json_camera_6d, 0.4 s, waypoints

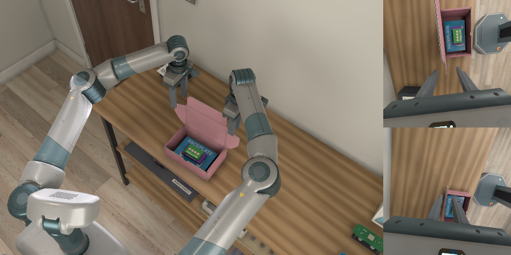R 160 4 1403, -1 61 79, -58 64 -50, 29. L -52 -114 1489, -1 62 79, -55 65 -52, 60. Base. Camera 1362, -1 -59 -81
{"right": {"position": [0.160, 0.004, 1.403], "rotation": [0.816, 0.464, -0.346, -0.578, 0.642, -0.504], "gripper": 0.029}, "left": {"position": [-0.052, -0.114, 1.489], "rotation": [0.838, 0.436, -0.329, -0.546, 0.653, -0.525], "gripper": 0.060}, "base": [0.000, 0.000, 0.000]}

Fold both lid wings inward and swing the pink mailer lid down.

{"right": {"position": [0.159, 0.004, 1.402], "rotation": [0.816, 0.464, -0.345, -0.579, 0.642, -0.503], "gripper": 0.030}, "left": {"position": [-0.048, -0.115, 1.491], "rotation": [0.815, 0.467, -0.344, -0.579, 0.643, -0.501], "gripper": 0.052}, "base": [0.000, 0.000, 0.000]}
